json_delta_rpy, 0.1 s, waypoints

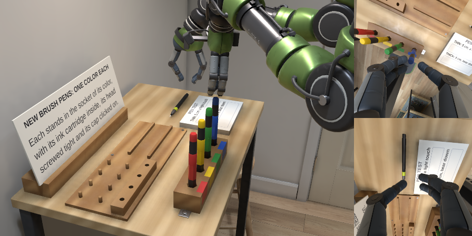R 543 -329 108, -1 1 -100, -99 -17 1, 25, tips 0 -21 145, 12 20 147, -12 21 146. L 401 -98 192, 2 10 -99, 31 -95 -9, 21, tips 0 19 145, 12 -20 146, -12 -20 146. Base. Camera 194 777 585, 29 -83 -47, -94 -33 1

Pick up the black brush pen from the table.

{"right": {"position": {"x": 15.6, "y": 2.2, "z": -27.8}, "rotation": {"roll": 0.0, "pitch": -0.1, "yaw": -5.2}, "grip": 0.15, "thumb": {"thumb_x": 0.0, "thumb_y": 4.5, "thumb_z": -1.2}, "index": {"index_x": 0.0, "index_y": -3.2, "index_z": -1.2}, "middle": {"middle_x": 0.0, "middle_y": -3.5, "middle_z": -1.0}}, "left": {"position": {"x": 6.5, "y": -4.3, "z": 14.6}, "rotation": {"roll": -2.5, "pitch": -5.7, "yaw": -4.5}, "grip": 0.14, "thumb": {"thumb_x": 0.0, "thumb_y": -3.5, "thumb_z": -1.8}, "index": {"index_x": 0.0, "index_y": 1.8, "index_z": -1.0}, "middle": {"middle_x": 0.0, "middle_y": 1.0, "middle_z": 0.0}}, "base": {"forward": -0.5, "left": -0.3, "turn_left": 0.0}}
